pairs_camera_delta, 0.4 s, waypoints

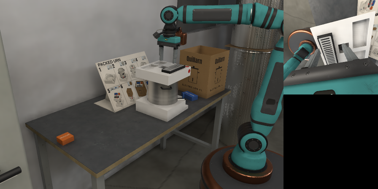R 136 -181 1317, -1 92 38, -77 -25 59, 71. Base. Camera 646, 0 -93 -38

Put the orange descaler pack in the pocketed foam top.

position x=-130 y=+68 z=-52 rotation rx=+0.1 ry=+0.7 rz=-0.1 grip=+3 | base forward=+0 left=+0 turn_left=+0.0
